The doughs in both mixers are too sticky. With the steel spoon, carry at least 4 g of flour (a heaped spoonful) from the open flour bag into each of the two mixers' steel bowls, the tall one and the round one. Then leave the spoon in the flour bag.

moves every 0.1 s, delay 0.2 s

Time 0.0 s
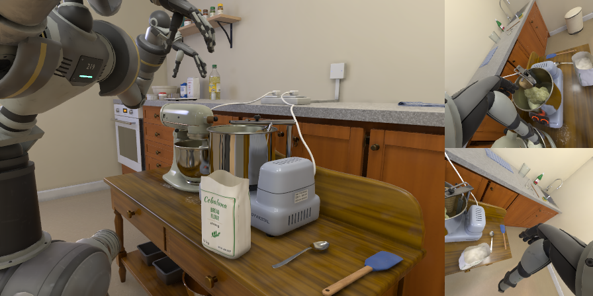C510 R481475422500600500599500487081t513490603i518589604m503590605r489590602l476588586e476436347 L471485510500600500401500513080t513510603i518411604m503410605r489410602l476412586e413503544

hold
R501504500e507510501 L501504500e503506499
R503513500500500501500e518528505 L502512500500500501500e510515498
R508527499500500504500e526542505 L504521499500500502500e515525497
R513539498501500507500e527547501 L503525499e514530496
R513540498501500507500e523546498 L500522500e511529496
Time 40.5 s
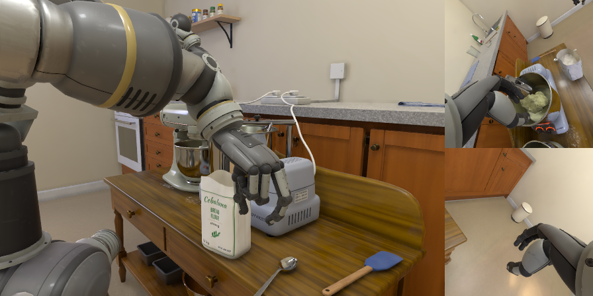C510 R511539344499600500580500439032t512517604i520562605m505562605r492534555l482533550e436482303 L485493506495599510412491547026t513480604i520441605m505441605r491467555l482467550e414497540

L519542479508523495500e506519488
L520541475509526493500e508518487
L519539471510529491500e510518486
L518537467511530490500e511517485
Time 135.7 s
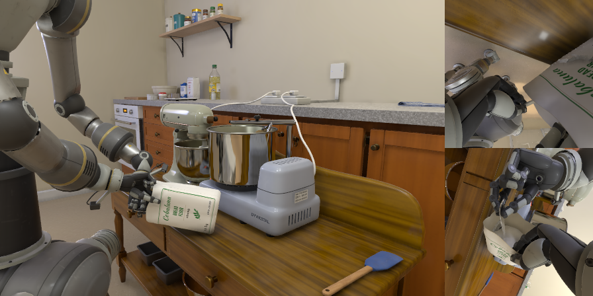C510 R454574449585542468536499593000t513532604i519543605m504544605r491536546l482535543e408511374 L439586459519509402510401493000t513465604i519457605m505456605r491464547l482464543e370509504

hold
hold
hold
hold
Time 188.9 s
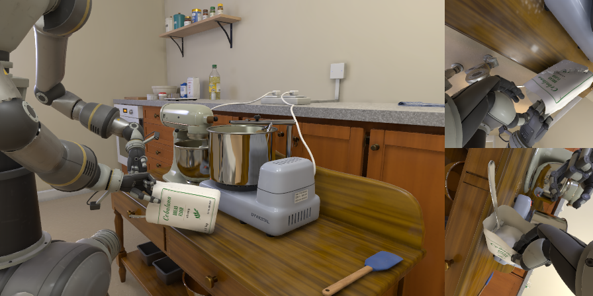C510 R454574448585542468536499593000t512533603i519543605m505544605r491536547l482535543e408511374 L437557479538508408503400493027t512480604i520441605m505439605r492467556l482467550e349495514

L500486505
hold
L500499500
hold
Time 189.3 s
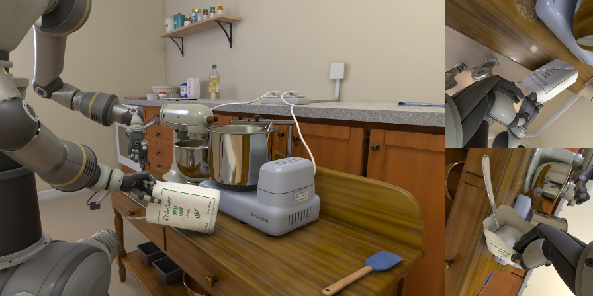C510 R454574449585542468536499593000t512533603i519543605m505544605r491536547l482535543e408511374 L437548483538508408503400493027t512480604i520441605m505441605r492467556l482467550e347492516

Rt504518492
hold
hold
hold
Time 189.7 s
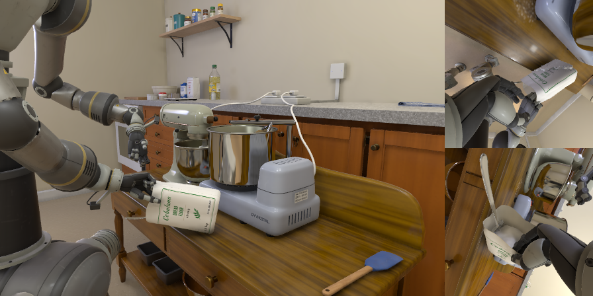C510 R454574449585542468536499593000t512533603i519543605m505544605r491536547l482535543e408511374 L437548483538507408503400493027t512480604i520441605m505441605r492467556l482467550e347492516

hold
hold
hold
hold
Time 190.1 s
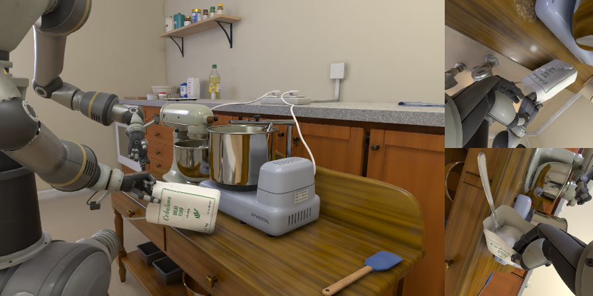C510 R454574449585542468536499593000t512533603i519543605m505544605r491536547l482535543e408511374 L437548483538507408503400493027t512480604i520441605m505441605r492467556l482467550e347492516

hold
hold
hold
hold
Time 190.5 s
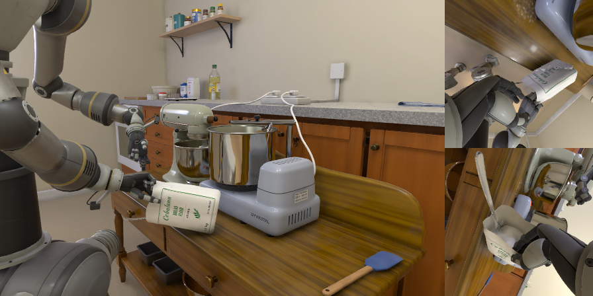C510 R454574449585542468536499593000t512533603i519543605m505544605r491536547l482535543e408511374 L437548483538507408503400493027t512480604i520441605m505441605r492467556l482467550e347492516

hold
hold
hold
hold
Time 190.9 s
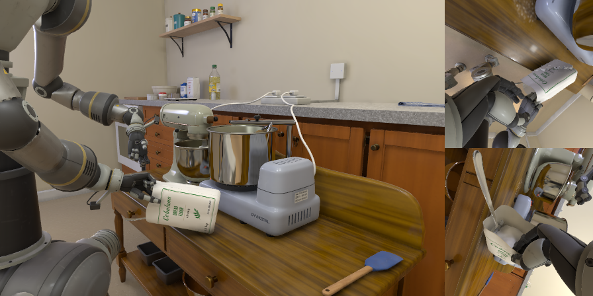C510 R454574448585542468536499593000t512533603i519543605m505544605r491536547l482535543e408511374 L437548483538507408503400493027t512480604i520441605m505441605r492467556l482467550e347492516

hold
hold
Rt505518492
hold
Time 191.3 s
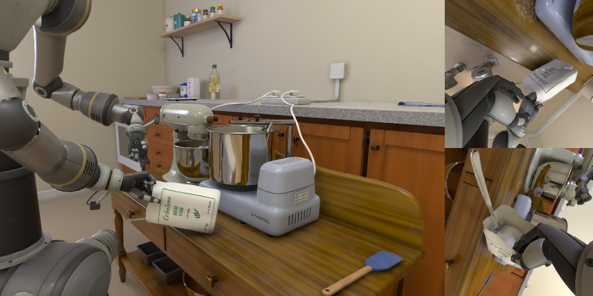C510 R454574448585542468536499593000t512533603i519543605m505544605r491536547l482535543e408511374 L437548483538507408503400493027t512480604i520441605m505441605r492467556l482467550e347492516

hold
hold
hold
hold
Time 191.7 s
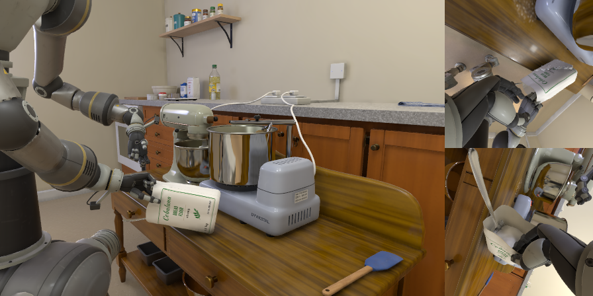C510 R454574449585542468536499593000t513533604i519543605m505544605r491536547l482535543e408511374 L437548483538507408503400493027t512480604i520441605m505441605r492467556l482467550e347492516

hold
hold
hold
hold
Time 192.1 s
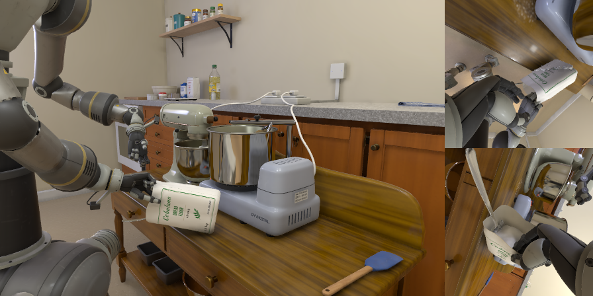C510 R454574449585542468536499593000t513533604i519543605m505544605r491536547l482535543e408511374 L437548483538507408503400493027t512480604i520441605m505441605r492467556l482467550e347492516

hold
hold
hold
hold
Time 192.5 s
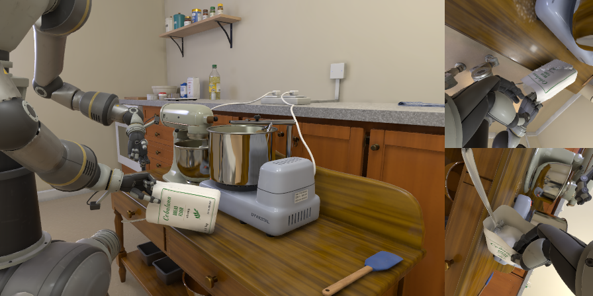C510 R454574449585542468536499593000t513533604i519543605m505544605r491536547l482535543e408511374 L437548483538507408503400493027t512480604i520441605m505441605r492467556l482467550e347492516

hold
hold
hold
hold
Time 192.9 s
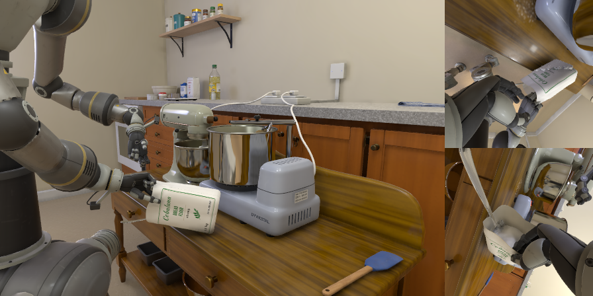C510 R454574449585542468536499593000t513533604i519543605m505544605r491536547l482535543e408511374 L437548483538507408503400493027t512480604i520441605m505441605r492467556l482467550e347492516

hold
hold
hold
hold
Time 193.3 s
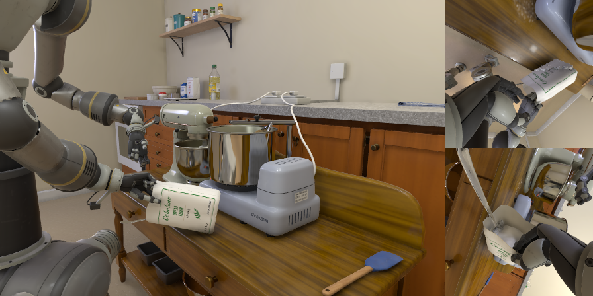C510 R454574449585542468536499593000t513533604i519543605m505544605r491536547l482535543e408511374 L437548483538507408503400493027t512480604i520441605m505441605r492467556l482467550e347492516

hold
hold
hold
hold
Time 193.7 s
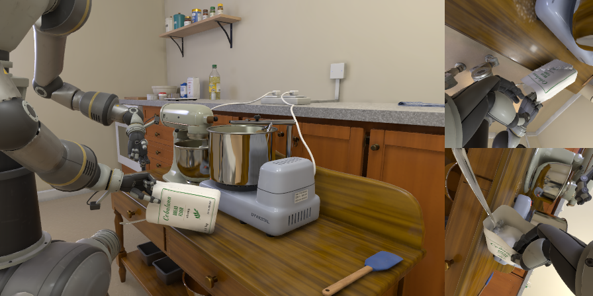C510 R454574448585542468536499593000t513533604i519543605m505544605r491536547l482535543e408511374 L437548483538507408503400493027t512480604i520441605m505441605r492467556l482467550e347492516

hold
hold
hold
hold
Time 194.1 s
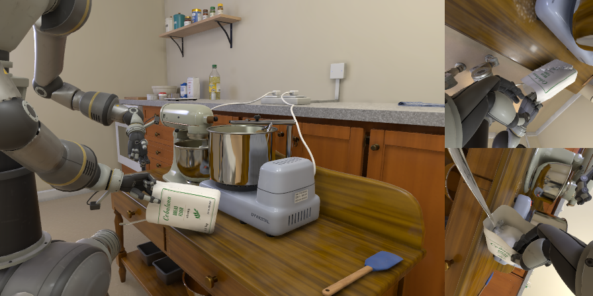C510 R454574449585542468536499593000t513533604i519543605m505544605r491536547l482535543e408511374 L437548483538507408503400493027t512480604i520441605m505441605r492467556l482467550e347492516

hold
hold
hold
hold
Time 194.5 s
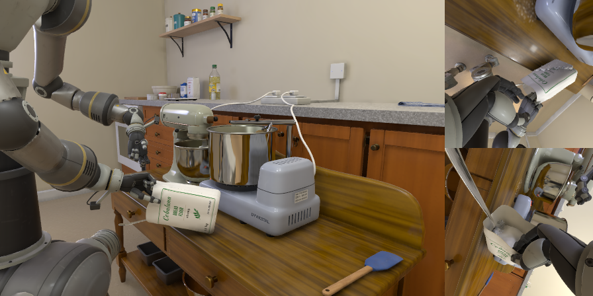C510 R454574449585542468536499593000t513533604i519543605m505544605r491536547l482535543e408511374 L437548483538507408503400493027t512480604i520441605m505441605r492467556l482467550e347492516

hold
hold
hold
hold
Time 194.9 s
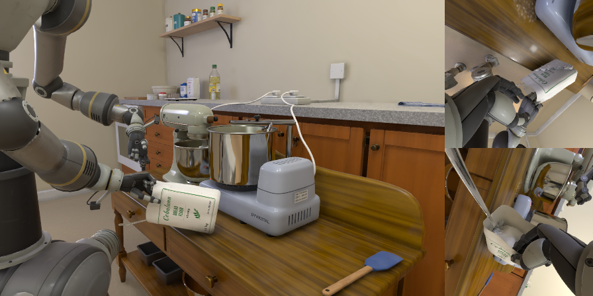C510 R454574449585542468536499593000t513533604i519543605m505544605r491536547l482535543e408511374 L437548483538507408503400493027t512480604i520441605m505441605r492467556l482467550e347492516

hold
hold
hold
hold
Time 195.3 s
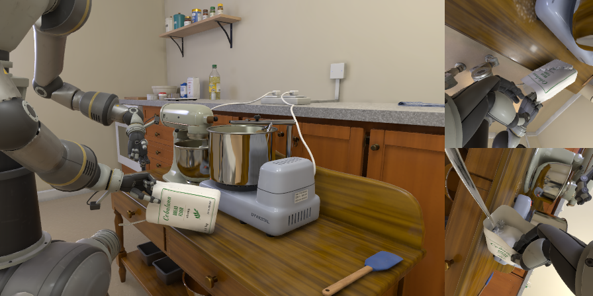C510 R454574448585542468536499593000t513533604i519543605m505544605r491536547l482535543e408511374 L437548483538507408503400493027t512480604i520441605m505441605r492467556l482467550e347492516

R503496500500501503500
R506492501501502507500
R511486501502504511500
R514482501502505514500
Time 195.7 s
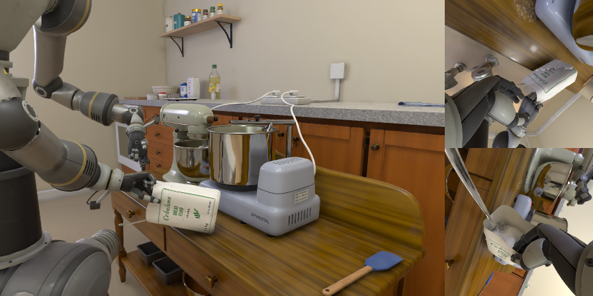C510 R455573449583545467536500593000t513533604i519543605m505544605r491536547l482535543e409511373 L437548483538507408503400493027t512480604i520441605m505441605r492467556l482467550e347492516

R516480501502506515500
R517481500503507515500
R518482499504508515500e516492498
R519483498504508516500
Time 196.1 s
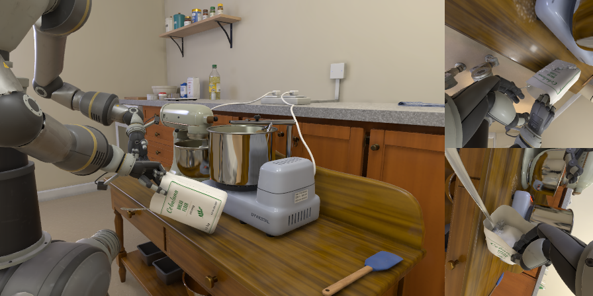C510 R461566449570561463543505590000t513533604i519544605m505544605r491536547l482535543e414508370 L437548483538507408503400493027t512480604i520441605m505441605r492467556l482467550e347492516

R520484498504508516500
R521486496504509515500
R521488494505509514500
R521490492506509514500
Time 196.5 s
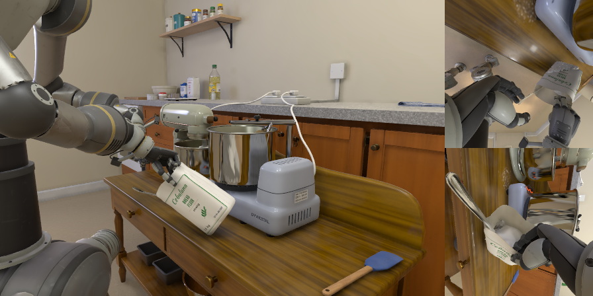C510 R469559448549577460551511585000t513533603i519543605m505544605r491536547l482535543e421504370 L437548483538507408503400493027t512480604i520441605m505441605r492467556l482467550e347492516

R522491490506509514500
R522492489506509514500
R522493488507509514500
R522495486507508514500
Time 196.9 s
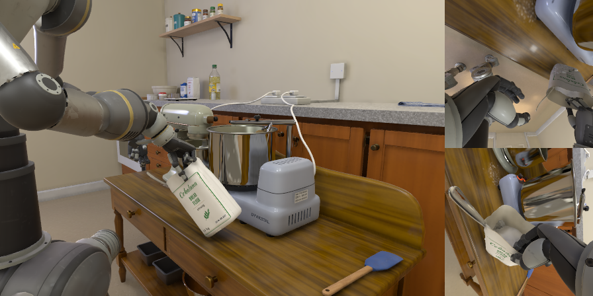C510 R477556444526589462559516579000t513533603i519544605m505544605r491536547l482535543e425501369 L437548483538507408503400493027t512480604i520441605m505441605r492467556l482467550e347492516

R522497484507508513500e512490493
R521498483508508513500e511490493
R520499482509507513500
R520501481509507512500
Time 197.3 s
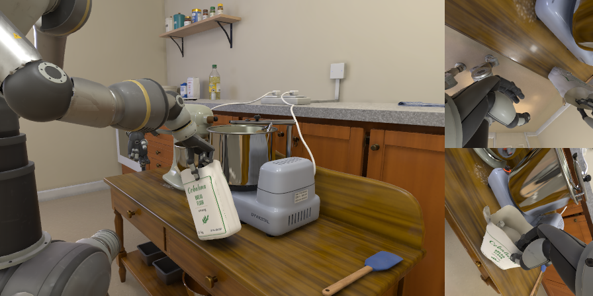C510 R486554438503596471565520573000t514533603i519544605m505544605r491536547l482535543e430497367 L437548483538507408503400493027t512480604i520441605m505441605r492467556l482467550e347492516

R520504480509506512500t503517493
R520505480509505512500
R520508481509504512500
R519509482509502512500
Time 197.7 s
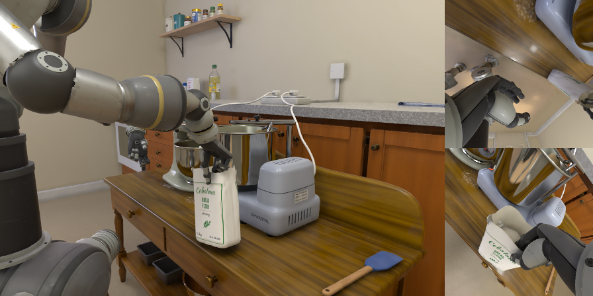C510 R494555430482597485568523570000t514533603i519544605m505544605r491536547l482535543e433494365 L437548483538507408503400493027t512480604i520441605m505441605r492467556l482467550e347492516

R515509486508501510500
R510508490505500507500
R505508494502500503500
Rt501517493m499495498
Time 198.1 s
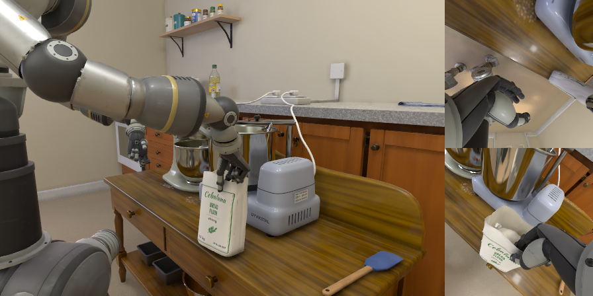C510 R501558424467594498566524571000t514533604i519543605m505543604r491536547l482535543e437490370 L437548483538507408503400493027t512480604i520441605m505441605r492467556l482467550e347492516

hold
hold
hold
Rt500518492i499495498
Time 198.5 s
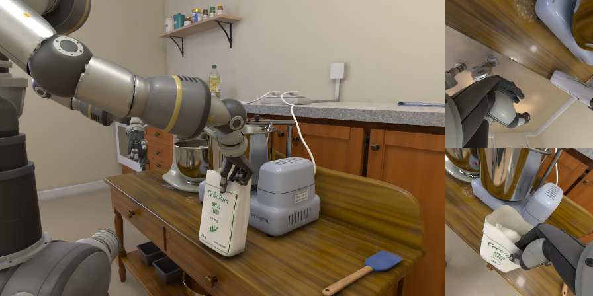C510 R502558424466594500566524571000t515532604i519542605m504542604r491536547l482535543e437489370 L437548483538507408503400493027t512480604i520441605m505441605r492467556l482467550e347492516

hold
hold
hold
Rt499518492
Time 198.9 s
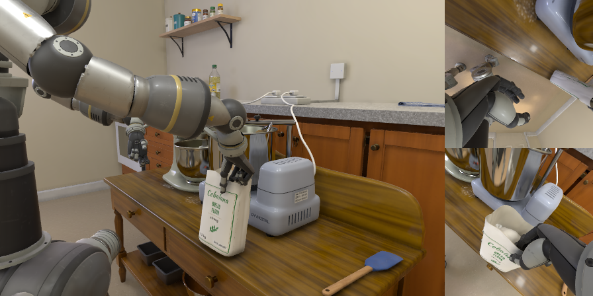C510 R502558424466594500566524571000t515532604i519542605m504542604r491536547l482535543e437489370 L437548483538507408503400493027t512480604i520441605m505441605r492467556l482467550e347492516

hold
hold
hold
hold
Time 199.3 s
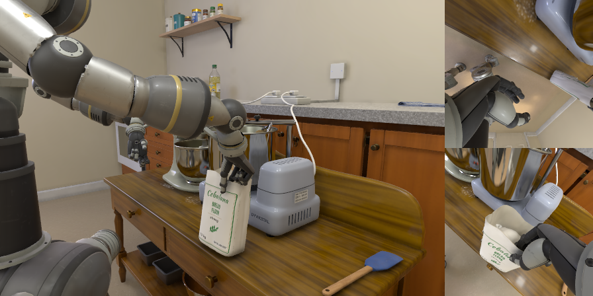C510 R502558424466594500566524571000t514532604i519542605m504542604r491536547l482535543e437489370 L437548483538507408503400493027t512480604i520441605m505441605r492467556l482467550e347492516

hold
Rt498518492m500496498
hold
hold
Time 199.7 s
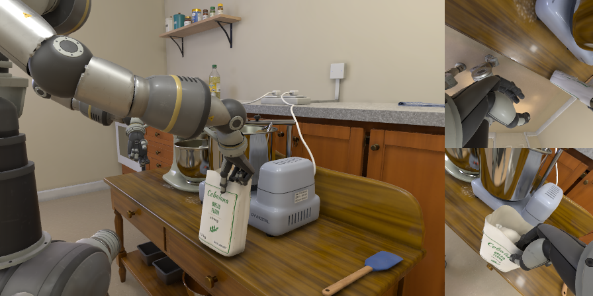C510 R502558424466594500566524571000t514532604i519542605m504542604r491536547l482535543e437489370 L437548483538507408503400493027t512480604i520441605m505441605r492467556l482467550e347492516

hold
hold
hold
Rt497518492m500497499
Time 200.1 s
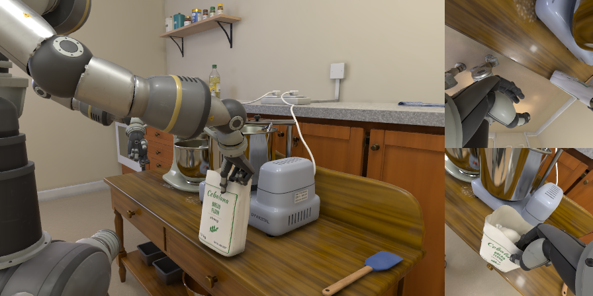C510 R502558424466594500566524571000t514532604i519542604m504542604r491536547l482535543e437489370 L437548483538507408503400493027t512480604i520441605m505441605r492467556l482467550e347492516

hold
hold
hold
hold
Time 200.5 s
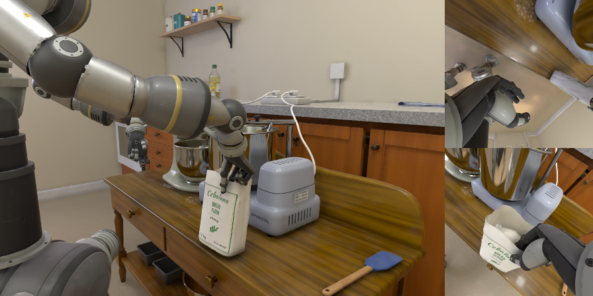C510 R502558424466594500566524571000t513532604i519542604m505542604r491536547l482535543e437489370 L437548483538507408503400493027t512480604i520441605m505441605r492467556l482467550e347492516

hold
hold
hold
hold
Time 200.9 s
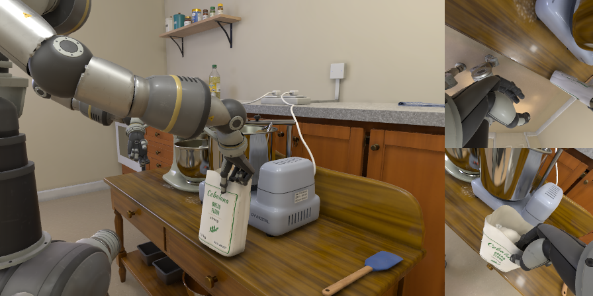C510 R502558424466594500566524571000t513532604i519542604m505542604r491536547l482535543e437489370 L437548483538507408503400493027t512480604i520441605m505441605r492467556l482467550e347492516

hold
hold
hold
hold
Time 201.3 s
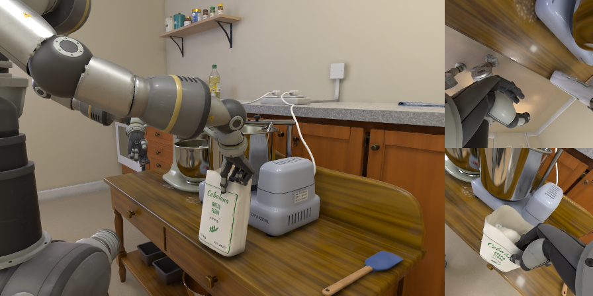C510 R502558424466594500566524571000t513532604i519542604m505542604r491536547l482535543e437489370 L437548483538507408503400493027t512480604i520441605m505441605r492467556l482467550e347492516

hold
hold
hold
hold
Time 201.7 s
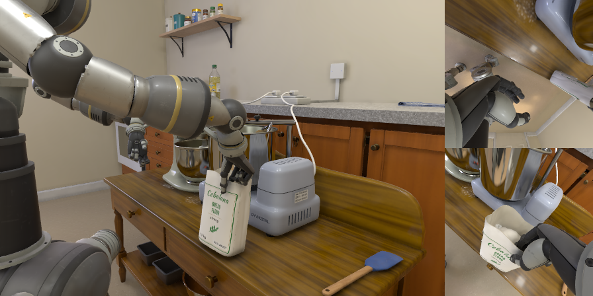C510 R502558423466594500566524571000t513532604i519542604m505542604r491536547l482535543e437489370 L437548483538507408503400493027t512480604i520441605m505441605r492467556l482467550e347492516

Rt497518492i499496499
hold
hold
hold
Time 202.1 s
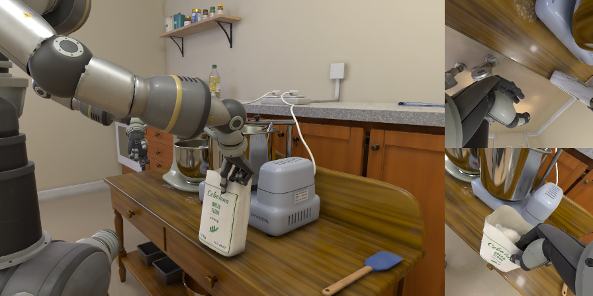C510 R502558423466594500566524571000t513532604i519542605m505542604r491536547l482535543e437489370 L437548483538507408503400493027t512480604i520441605m505441605r492467556l482467550e347492516

hold
hold
hold
hold
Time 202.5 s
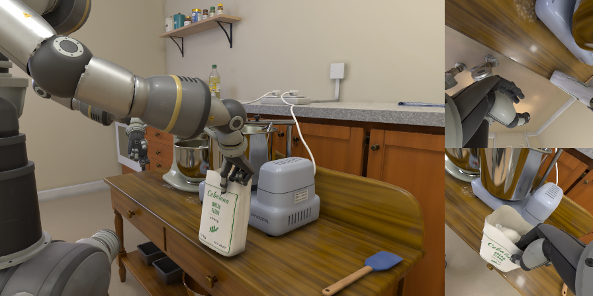C510 R502558423466594500566524571000t513532604i519542605m505542604r491536547l482535543e437489370 L437548483538507408503400493027t512480604i520441605m505441605r492467556l482467550e347492516

hold
hold
hold
hold
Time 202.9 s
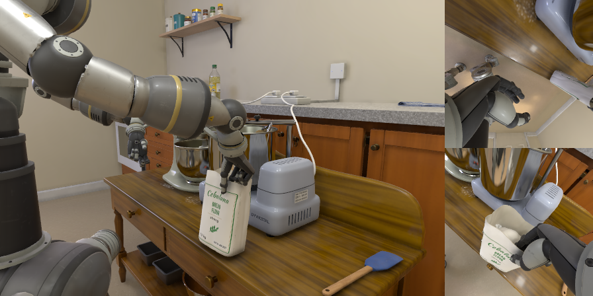C510 R502558423466594500566524571000t513532604i519542605m505542604r491536547l482535543e437489370 L437548483538507408503400493027t512480604i520441605m505441605r492467556l482467550e347492516

hold
hold
hold
hold
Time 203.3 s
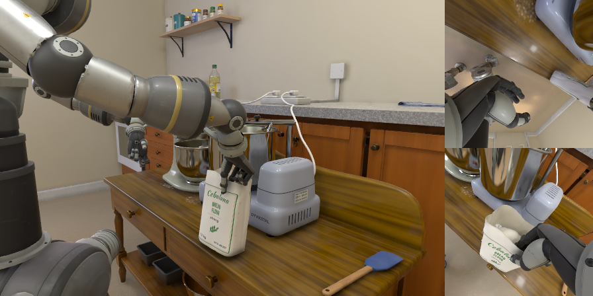C510 R502558423466594500566524571000t513532604i519542605m505542604r491536547l482535543e437489370 L437548483538507408503400493027t512480604i520441605m505441605r492467556l482467550e347492516

hold
hold
hold
hold
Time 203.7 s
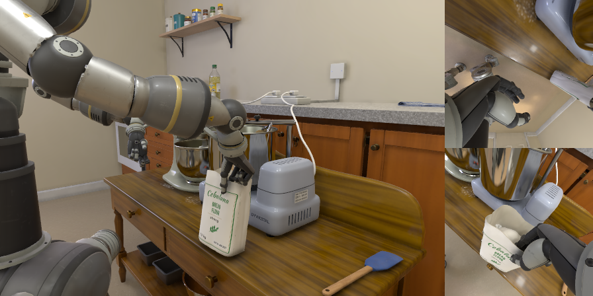C510 R502558423466594500566524571000t513532604i519542605m505542604r491536547l482535543e437489370 L437548483538507408503400493027t512480604i520441605m505441605r492467556l482467550e347492516

hold
Rm500498499
hold
hold
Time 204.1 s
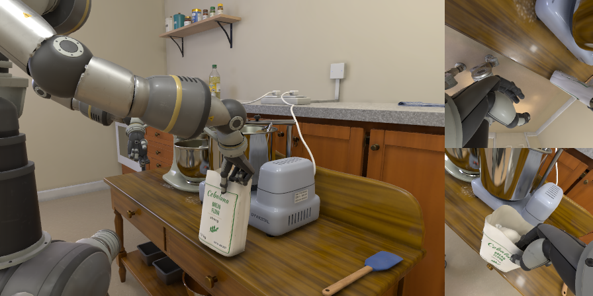C510 R502558423466594500566524571000t513532604i519542605m505542604r491536547l482535543e437489370 L437548483538507408503400493027t512480604i520441605m505441605r492467556l482467550e347492516

hold
hold
hold
hold
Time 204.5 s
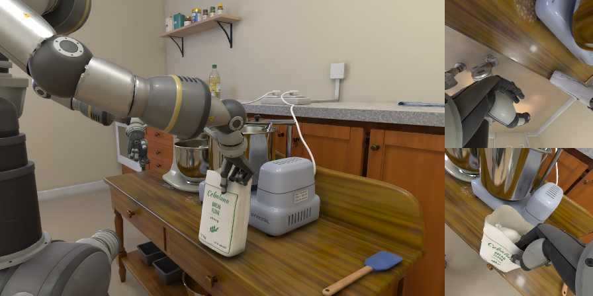C510 R502558423466594500566524571000t512532603i519543605m505543604r491536547l482535543e437489370 L437548483538507408503400493027t512480604i520441605m505441605r492467556l482467550e347492516

hold
hold
Ri499495497
hold
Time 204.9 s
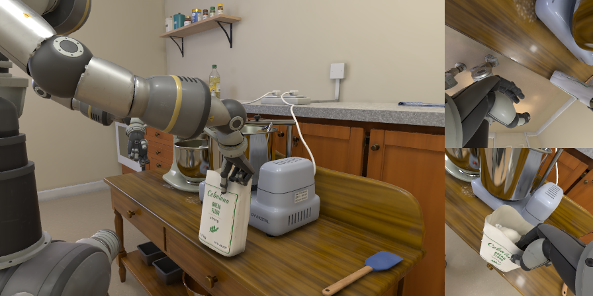C510 R502558423466594500566524571000t512532603i519543605m505543604r491536547l482535543e437489370 L437548483538507408503400493027t512480604i520441605m505441605r492467556l482467550e347492516

hold
hold
hold
hold
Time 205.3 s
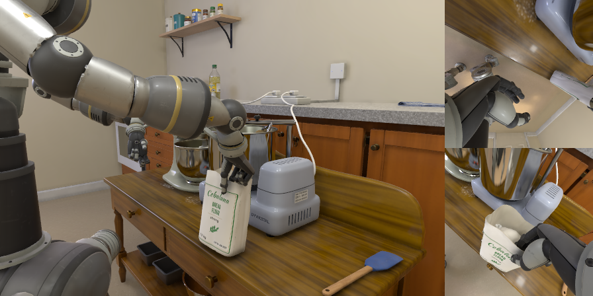C510 R502558423466594500566524571000t512532603i519543604m505543604r491536547l482535543e437490370 L437548483538507408503400493027t512480604i520441605m505441605r492467556l482467550e347492516

hold
hold
hold
hold
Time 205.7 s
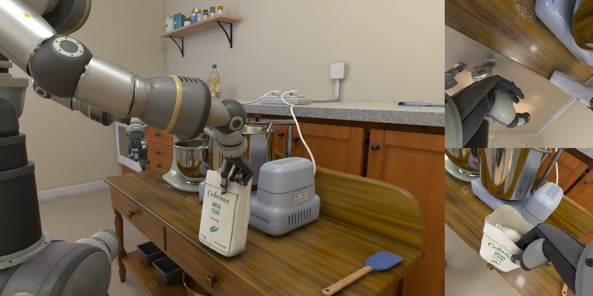C510 R502558423466594500566524571000t512532603i519543604m505543604r491536547l482535543e437490370 L437548483538507408503400493027t512480604i520441605m505441605r492467556l482467550e347492516

hold
hold
hold
hold
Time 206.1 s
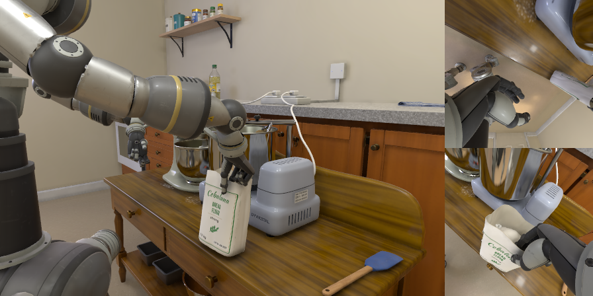C510 R502558423466594500566524571000t512532603i519543604m505543604r491536547l482535543e437490370 L437548483538507408503400493027t512480604i520441605m505441605r492467556l482467550e347492516

hold
hold
hold
hold
